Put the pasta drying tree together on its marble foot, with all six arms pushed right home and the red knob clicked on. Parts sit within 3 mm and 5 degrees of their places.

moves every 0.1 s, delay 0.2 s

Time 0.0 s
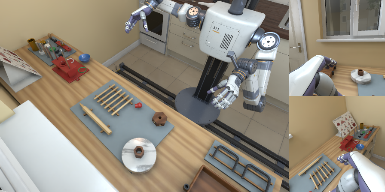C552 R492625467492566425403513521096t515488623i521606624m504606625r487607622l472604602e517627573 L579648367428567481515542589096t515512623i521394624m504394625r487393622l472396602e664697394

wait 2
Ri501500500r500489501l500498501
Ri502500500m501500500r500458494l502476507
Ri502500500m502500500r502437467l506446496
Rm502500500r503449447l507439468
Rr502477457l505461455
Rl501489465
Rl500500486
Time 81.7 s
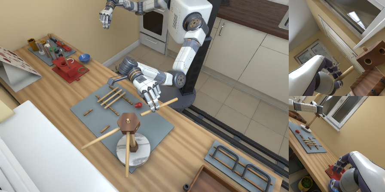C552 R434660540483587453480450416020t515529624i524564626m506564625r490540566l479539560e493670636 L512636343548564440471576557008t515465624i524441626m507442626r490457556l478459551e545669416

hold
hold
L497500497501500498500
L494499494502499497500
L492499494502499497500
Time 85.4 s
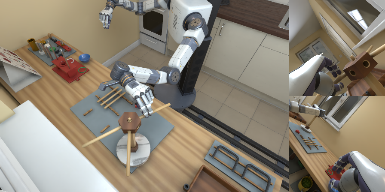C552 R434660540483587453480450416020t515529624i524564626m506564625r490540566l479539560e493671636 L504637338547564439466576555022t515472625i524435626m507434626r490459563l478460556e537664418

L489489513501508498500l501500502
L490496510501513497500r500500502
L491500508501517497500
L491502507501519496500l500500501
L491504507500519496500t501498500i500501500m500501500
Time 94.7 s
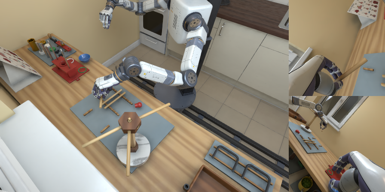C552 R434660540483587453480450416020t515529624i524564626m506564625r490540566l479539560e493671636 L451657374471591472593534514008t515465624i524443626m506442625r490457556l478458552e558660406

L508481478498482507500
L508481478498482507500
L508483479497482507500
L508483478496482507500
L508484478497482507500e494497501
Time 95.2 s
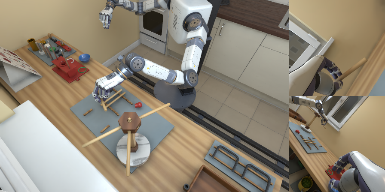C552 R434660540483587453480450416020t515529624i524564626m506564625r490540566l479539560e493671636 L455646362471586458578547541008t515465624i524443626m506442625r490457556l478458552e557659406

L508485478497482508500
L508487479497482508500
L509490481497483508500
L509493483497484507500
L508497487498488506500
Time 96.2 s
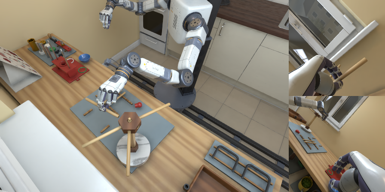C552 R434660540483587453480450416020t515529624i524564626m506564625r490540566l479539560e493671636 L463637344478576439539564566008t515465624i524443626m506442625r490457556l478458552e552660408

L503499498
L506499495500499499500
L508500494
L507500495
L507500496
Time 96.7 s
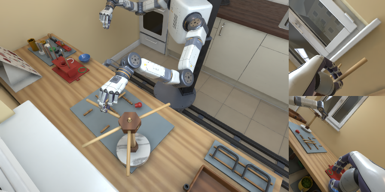C552 R434660540483587453480450416020t515529624i524564626m506564625r490540566l479539560e493671636 L465637343479576439538564567008t515465624i524443626m506442625r490457556l478458552e553660407

L507500496
L507500496
L507500496
L507500497
L506499497500499501500
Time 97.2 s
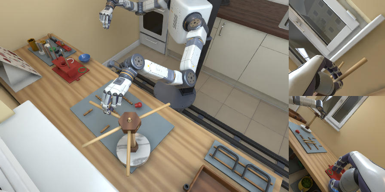C552 R434660540483587453480450416020t515529624i524564626m506564625r490540566l479539560e493671636 L469637341479576439538564567008t515465624i524443626m506442625r490457556l478458552e557660406

L506499496
L507500496
L507500496
L506499497
L504500498
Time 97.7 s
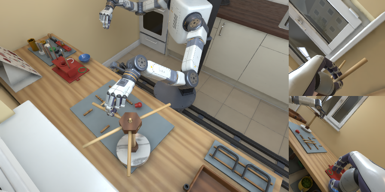C552 R434661540483587453480450416020t515529624i524564626m506564625r490540566l479539560e493671636 L472637339479576438537564567008t515465624i524443626m506442625r490457556l478458552e560660405

L501500499
L499501500500500499500
L497502501499500497500
L495502503498500497500
L494502503498500497500
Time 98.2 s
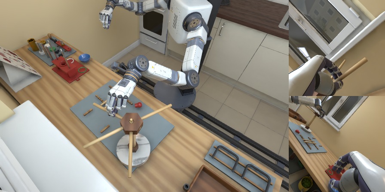C552 R434660540483587453480450416020t515529624i524564626m506564625r490540566l479539560e493671636 L473637339480576438538564566008t515465624i524443626m507442625r490457556l478458552e560660405

L496501503
hold
L500500500
hold
hold
Lt501495499m499503499
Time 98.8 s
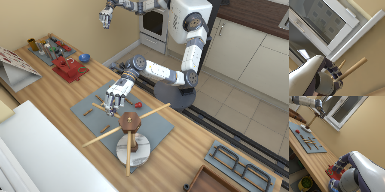C552 R434660540483587453480450416020t515529624i524564626m506564625r490540566l479539560e493671636 L471637339482575437540564565008t515465624i524443626m507442625r490457556l478458552e558660405

Lt500498500i500502500m500501500
Lt500501500i500499500m500499500
Lt500502500i500497500m501497500
Lt500504500i500495500m500495500
hold
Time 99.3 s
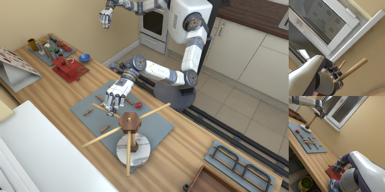C552 R434660540483587453480450416020t515529624i524564626m506564625r490540566l479539560e493671636 L471637339482575437540564565010t515467625i524442626m506441625r490457556l478458552e558660405

Li500496500m500497500r500501502l500501501
Lr500502506l501503503
Lm500499500r500501504l500501503
Ll500501502
L500499501t500503500i500497500m500497501r500502503l500500502
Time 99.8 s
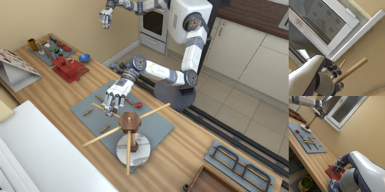C552 R434660540483587453480450416020t515529624i524564626m506564625r490540566l479539560e493671636 L471637339482575437540564565019t515470625i524436626m507437625r490458559l478459553e558660405

L502493506m500497500r500502504
L503486512l501500502
L504485517500504499500r500500502
L502491520501508497500t500497500i500503500m500503500r500499502l501501503
L500503522502513495500t500495499i500503499m500502500r500499501e517496494
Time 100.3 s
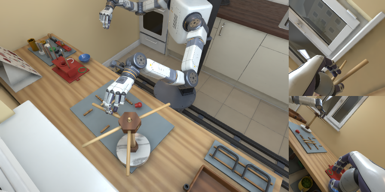C552 R434661540483587453480450416020t515529624i524564626m506564625r490540566l479539560e493671636 L472635342482575437540564565025t515473625i524433626m507434625r490461564l478460556e558659405

L497513524502516493500t500498500i500503500
L495519526502518492500i500501500m500501500
L494520526503519493500
L494521526503519493500
L494521526503519493500
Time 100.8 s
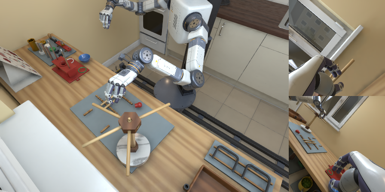C552 R434660540483586453480450416020t515529624i524564626m506564625r490540566l479539560e493671636 L471637354476579443560558555019t515470624i524436626m507436625r490460566l479461559e567659403

L494522526502518493500
L494521525502518493500
L493522525502519493500
L493522525503519493500
L494522525503518493500
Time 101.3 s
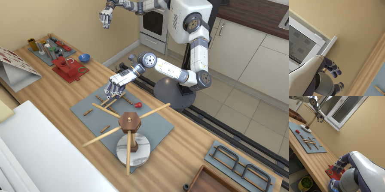C552 R434660540483587453480450416020t515529624i524564626m506564625r490540566l479539560e493671636 L467650370469585457584545530019t515471625i524436626m507436625r490460566l479461559e576659402

L494521525502518493500
L493522525502519493500
L493522525503519493500
L493522526503518493500
L494522526502518493500
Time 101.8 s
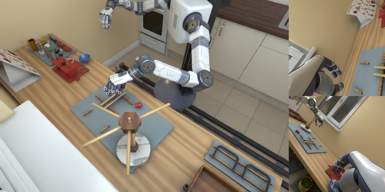C552 R434660540483587453480450416020t515529624i524564626m506564625r490540566l479539560e493670636 L464661382469590470594534504019t515471625i524436626m507436625r490460566l479461559e577659402

L494523526502519493500
L494523526502519493500
L493524527502518493500
L493525527502518493500
L494526527502518493500
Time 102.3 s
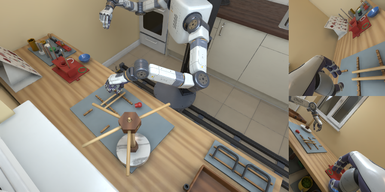C552 R434660540483587453480450416020t515529624i524564626m506564625r490540566l479539560e493670636 L461674398473595484593521470019t515471625i524436626m507436625r490460566l479461559e570663404

L494527527502519493500
L494530525502518493500
L493530522502517494500
L495528516501513495500
L496523510501509497500
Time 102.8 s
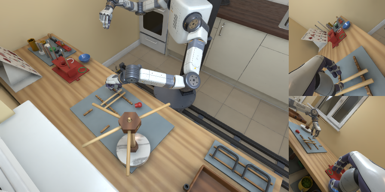C552 R434660540483587453480450416020t515529624i524564626m506564625r490540566l479539560e493670636 L458689412482598495580512441019t515471625i524436626m507436625r490460566l479461559e560668408

L498514505501506498500
hold
hold
L500508499
L499516499499499500500
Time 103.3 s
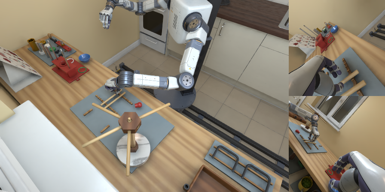C552 R434660540483587453480450416020t515529624i524564626m506564625r490540566l479539560e493670636 L457697416486599498572509432019t515471625i524436626m507436625r490460566l479461559e556670411

L499519499
L498516499
L499510499
hold
L500500500
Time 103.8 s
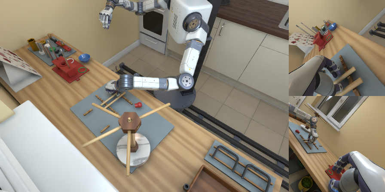C552 R434661540483587453480450416020t515529624i524564626m506564625r490540566l479539560e493671636 L456703416486599498573508432019t515471625i524436626m507436625r490460566l479461559e557672412

Lt500495500i500505500m500505500
hold
Lt500495500i500506500m500505500
Lt500495500i500506500m500505500
Lt500499500i500506500m500505500
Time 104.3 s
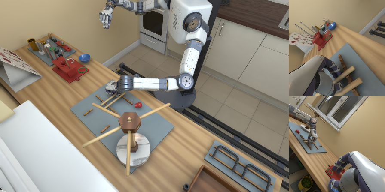C552 R434660540483587453480450416020t515529624i524564626m506564625r490540566l479539560e493670636 L456704416486599497573508432012t515467625i524440626m507440625r490460566l479461559e557672412

Lt500496498i499502499m500501499
Lt501491497i499503498m499502498r500500497l500499498
Lt501489497l501500497
Li499504498m500504498r500500497l501500497
Lr500500497l501499498
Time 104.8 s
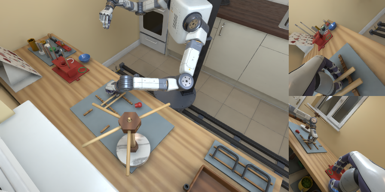C552 R434661540483587453480450416020t515529624i524564626m506564625r490540566l479539560e493671636 L456704416486599497573508432008t515466624i524443626m506442625r490460564l479461558e557672412

Li499505498r500500497l501500498
Lt501492498r500500497l500500498
hold
Lr500499497l500499498
hold
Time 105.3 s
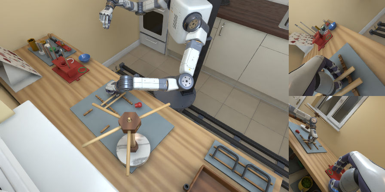C552 R434660540483587453480450416020t515529624i524564626m506564625r490540566l479539560e493670636 L456704416486599497573508432008t515465625i524443625m507442625r490460560l479461554e557672412

hold
Lm499504499r500499499l500499499
hold
hold
Lr499499499
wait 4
L500491500
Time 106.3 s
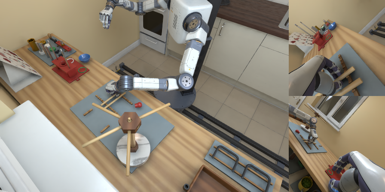C552 R434660540483587453480450416020t515529624i524564626m506564625r490540566l479539560e493670636 L456704416486599497573508432008t515465625i524443625m506442625r490458557l478459552e557672412

L501481499
L503473497500496503500
L507469494500492506500
L513465488501488509500
L518461482501486511500
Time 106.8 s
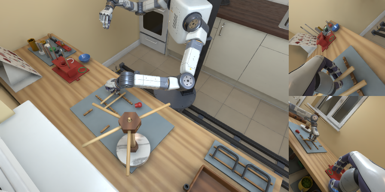C552 R434661540483587453480450416020t515529624i524564626m506564625r490540566l479539560e493670636 L457696415484599497575510435008t515465625i524443625m506442625r489458557l478459552e558670411

L522459479501485512500
L523458478501484511500
L523459476501484510500e542477488
L524459474501484510500
L524461473501484510500
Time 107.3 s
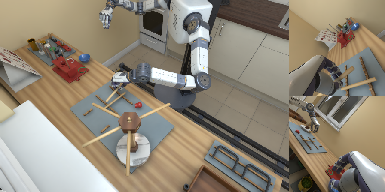C552 R434660540483586453480450416020t515529624i524564626m506564625r490540566l479539560e493671636 L466675405466594492586527457008t515465625i524443625m506442625r489458557l478459552e576664404

L524462472501484510500
L524462471501484509500e528489501
L524463470501484508500
L525465468501484508500
L526467466501484508500
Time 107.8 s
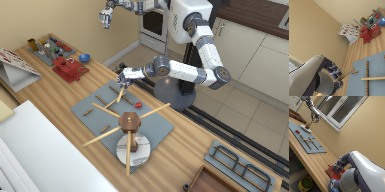C552 R434660540483586453480450416020t515529624i524564626m506564625r490540566l479539560e493670636 L480652388453586481588545486008t515465625i524443625m506442625r489458557l478459552e597654401

L526468465500483508500
L526470464500482508500
L525473463500482507500
L525475461500482507500
L524478459499482507500
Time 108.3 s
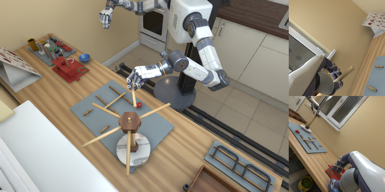C552 R434660540483586453480450416020t515529624i524564626m506564625r490540566l479539560e493670636 L492637371449580468582556510008t515465625i524443625m506442625r489458557l478459552e599660404

L524481458499482507500
L524485457499482507500
L523489457499482506500
L521494455499482506500
L520499455498482506500
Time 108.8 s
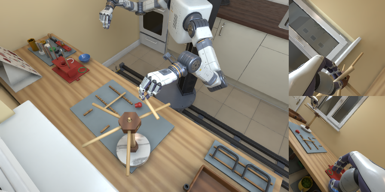C552 R434660540483586453480450416020t515529624i524564626m506564625r490540566l479539560e493670636 L504626348452573452567566534008t515465625i524443625m506442625r489458557l478459552e599662405

L518506454498482506500t500491497i499504499m500504498e497504501
L515512455498482506500
L510519459498482505500
L504523466497484504500
L498522479497487503500
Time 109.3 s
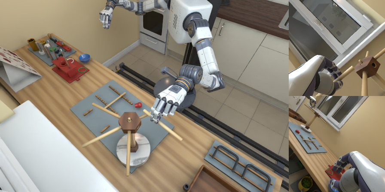C552 R434660540483587453480450416020t515529624i524564626m506564625r490540566l479539560e493670636 L514628324463567436545573551008t515465624i523442626m506442625r489458557l478459552e597664405

L493518491498491502500
L494510498499495501500
hold
hold
hold
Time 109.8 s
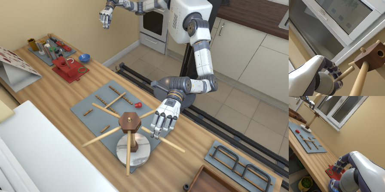C552 R434661540483587453480450416020t515529624i524564626m506564625r490540566l479539560e493670636 L513637316472564429533577556008t515465624i523442626m506442625r489458557l478459552e589670407

L496501501499499499500
L492502503499498498500
L491502504499498498500
L492500504
L493500504
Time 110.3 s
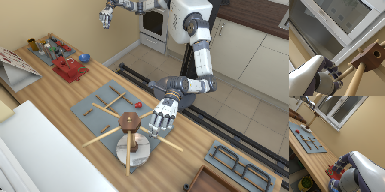C552 R434661540483587453480450416020t515529624i524564626m506564625r490540566l479539560e493670636 L511637317474564427533577555008t515465624i523442626m506442625r489458557l478459552e588670407

L493500504
L493500503
L493500503
L494500504
L494500504
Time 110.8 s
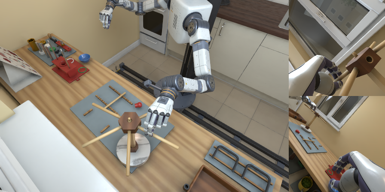C552 R434660540483587453480450416020t515529624i524564626m506564625r490540566l479539560e493670636 L507637319475563427533577555008t515465624i523442626m506442625r489458557l478459552e585671407

L493500504
L493500504
L494500504
L494501503
L496501502
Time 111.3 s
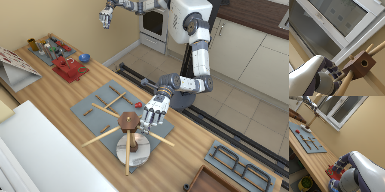C552 R434660540483587453480450416020t515529624i524564626m506564625r490540566l479539560e493670636 L504637321475563427533577555008t515465624i523442626m506442625r489458557l478459552e583671407

L498500501500500501500
L501501499501500502500
L503501498502500503500
L505502497502500503500
L505501498
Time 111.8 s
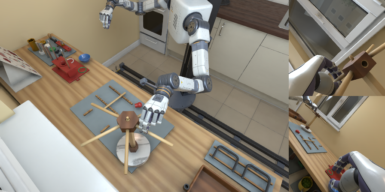C552 R434660540483587453480450416020t515529624i524564626m506564625r490540566l479539560e493670636 L504638321473564428531577556008t514465624i523442626m506442625r489458557l478459552e582672407

L504501498501500501500
hold
hold
hold
Lt501496499i500502499m500503499
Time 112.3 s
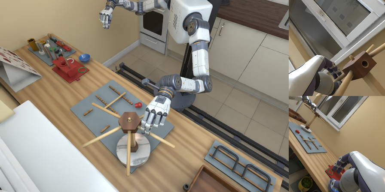C552 R434661540483587453480450416020t515529624i524564626m506564625r490540566l479539560e493670636 L505638320472564429530576557008t514465624i523442626m506442625r489458557l478459552e583672408

Lt499500500i500501500m500501500
Lt500502500i500498500m500498500
Lt500504500i500496500m500495500
Lt500505500i500493500m500494500r500500502l500500502
Li500495500r501503503
Lt501502500r500502506l501502505
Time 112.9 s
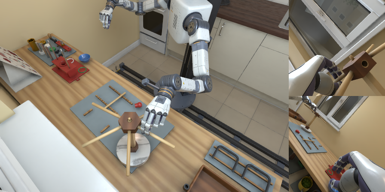C552 R434660540483587453480450416020t515529624i524564626m506564625r490540566l479539560e493670636 L505638320472564429530576557012t514467624i524440626m507440625r489458557l478459552e583672408

Lr500501505
L502496504t501502500i500498500m500498500r500500504l500500503
L504490512l500500502e506499499
L506483520500501499500t500502500m500498500r500500502l500500502e510496498
L507478526500505498500r500500502
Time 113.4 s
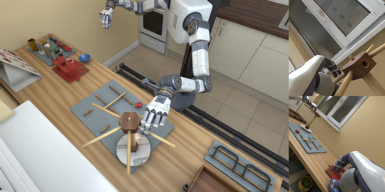C552 R434661540483587453480450416020t515529624i524564626m506564625r490540566l479539560e493671636 L505637321472564429530576557022t515472624i524434626m507435626r490460564l478460557e584672407

L504478530501509495500
L498483532501513493500
L491490531501516491500t500496499i500502499m500502499
L487497528502518491500t500492498i500504499m500504498r500499498l501500498
L485503525502518491500t500497500i500501500m500502500r500499500l501500500
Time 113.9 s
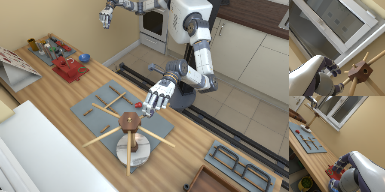C552 R434660540483586453480450416020t515529624i524564626m506564625r490540566l479539560e493671636 L507628334468567433541574554025t515473624i524434626m507433626r490460566l478461559e590668406

L484507524502517491500t500496500i500502500m500502500r500500498l500500499
L482512523502517491500t500496499i500502499m500502499r500500497l500500498
L481515523502518491500t500501500i500501500m500501500r500500501l500500501
L480518522502518491500t500504501i500499501m500499501
L480520521502517492500r500500502l500500502
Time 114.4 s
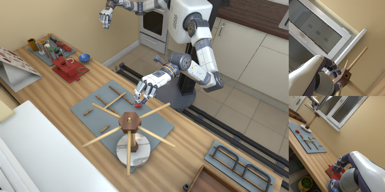C552 R434660540483587453480450416020t515529624i524564626m506564625r490540566l479539560e493671636 L499630349461574446567563538014t515466623i524437625m507437624r490460564l479460558e594663404

L480523521502517492500r500500501
L480524522501518491500e503487496
L479525522501518491500
L479526522502517491500
L479528522502517492500
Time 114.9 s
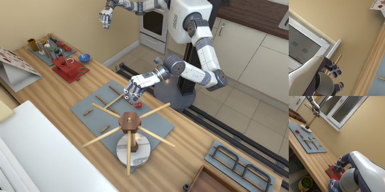C552 R434661540483587453480450416020t515529624i524564626m506564625r490540566l479539560e493671636 L488642361459582461585550515019t515470624i524436626m507436625r490460566l479461559e596658402

L479529523502517492500
L479531524502518492500
L479531524502518491500
L478532525502517491500
L478532525501517492500
